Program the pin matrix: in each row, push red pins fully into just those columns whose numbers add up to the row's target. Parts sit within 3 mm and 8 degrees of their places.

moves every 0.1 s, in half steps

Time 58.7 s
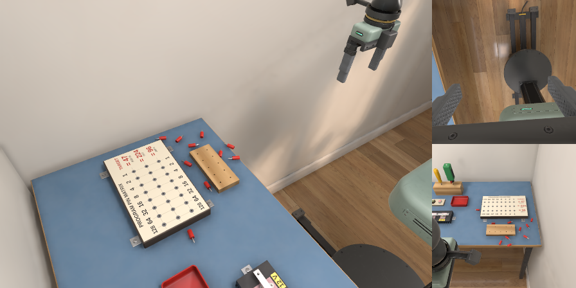C544 R592597415500600500584500554110e666506375

hold
B502500503
B509500512
B518500525
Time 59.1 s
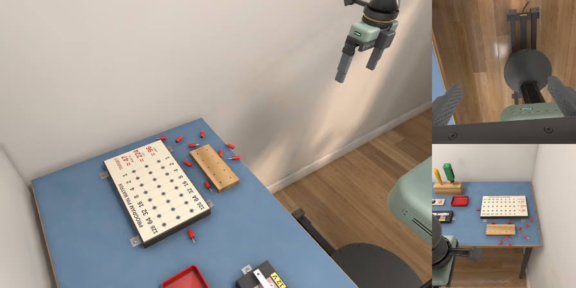C544 R589597415500600500583500556110e665506376

B527500538
B536499548
B543497557
B549494565
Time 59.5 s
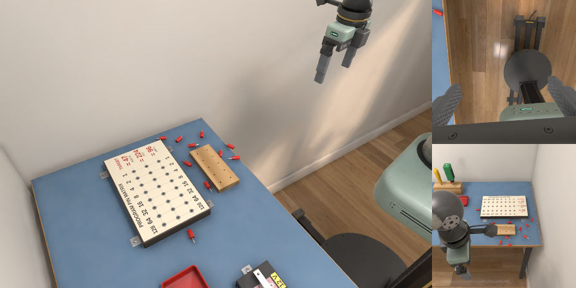C544 R574597416500600500573500568110e655506387

B553492571
B555489574
B555485575
B554482575
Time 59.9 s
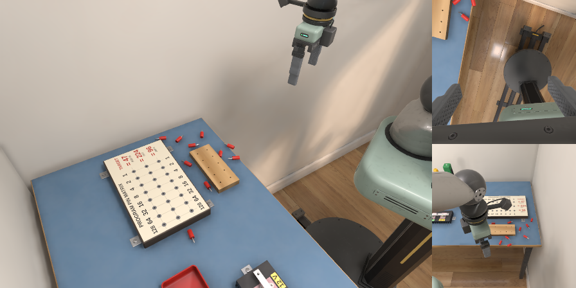C544 R555597415500600500556500583110e641506405

B551480572
B546479568
B540479561
B533480552
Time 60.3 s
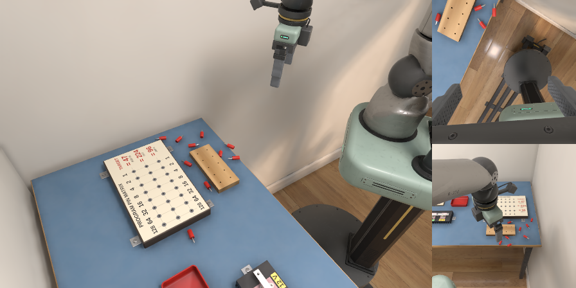C544 R542597413500600500539500592110e627506421

B525483542
B518487531
B511492519
hold
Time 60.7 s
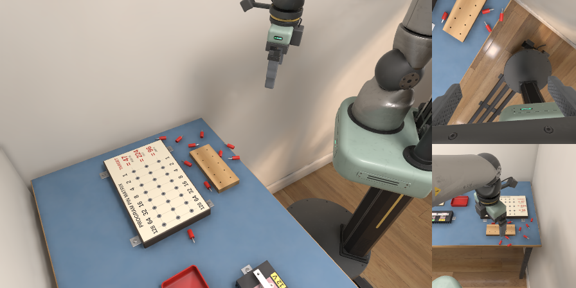C544 R538597412500600500531500595110e621506428

hold
hold
hold
hold
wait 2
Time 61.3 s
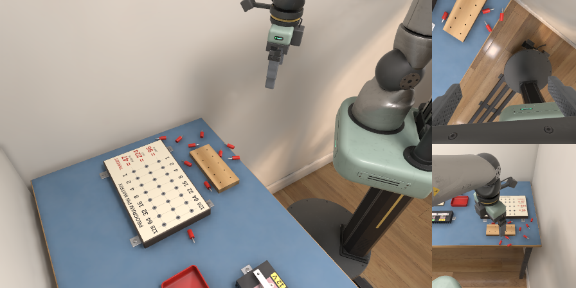C544 R539597412500600500531500595110e622506428

R500506500e500506500
R500516500e500516500
R500528500e500528500
R500536500e500538500
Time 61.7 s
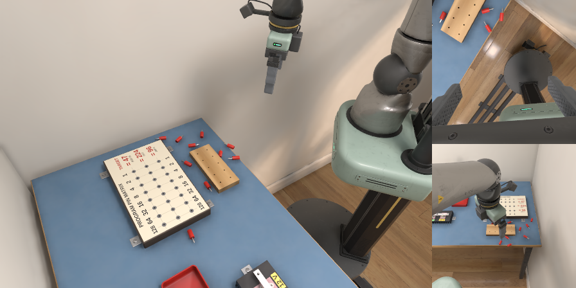C544 R539602412500600500531500595110e621509428

R500544500e500542500
R500552500e496542499
R500550500e496542499
R500542500e500542500
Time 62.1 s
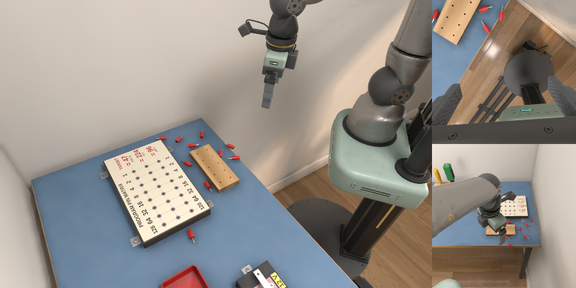C544 R539613412500600500531500595110e621518428

R500540500e500542500
R500540500e500540500
R500538500e500540500
R500540500e500540500
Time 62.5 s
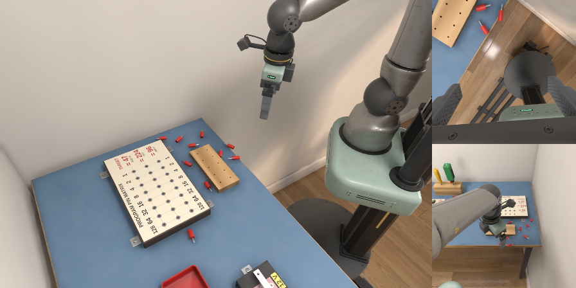C544 R539621412500600500531500595110e621527428

R500538500e500540500
R500540500e500540500
R500538500e500540500
R500540500e500540500
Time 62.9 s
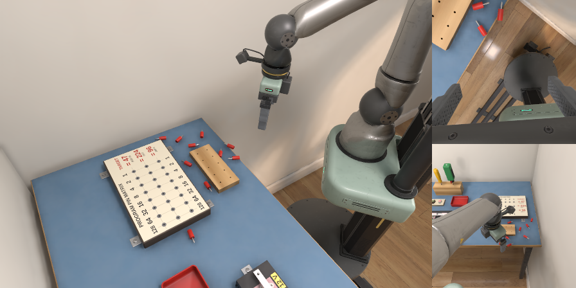C544 R539630412500600500531500595110e621536428

R500540500e500540500
R500540500e500540500
R500540500e500540500
R500538500e500540500
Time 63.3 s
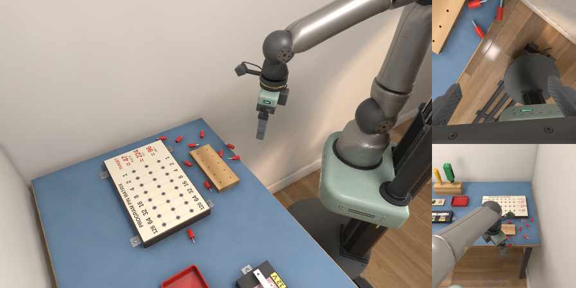C544 R539639412500600500531500595110e621545428

R500538500e500540500
R500540500e500540500
R500538500e500540500
R500532500e502540500
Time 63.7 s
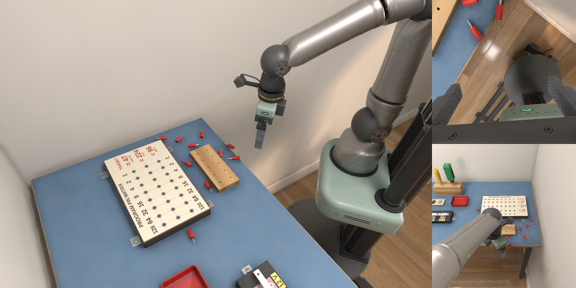C544 R539647412500600500531500595110e621553428

R500522500e504534501
R500510500e502520500
hold
R500502500
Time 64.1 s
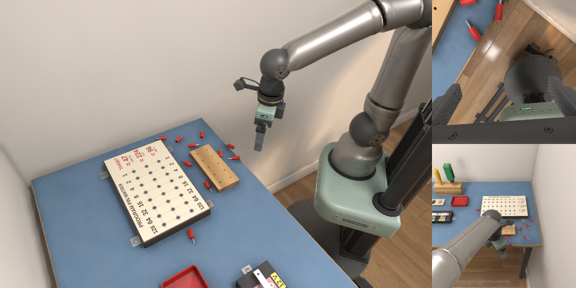C544 R539649412500600500531500595110e622558428

hold
hold
R500502500500496500460
R496500501499478496460
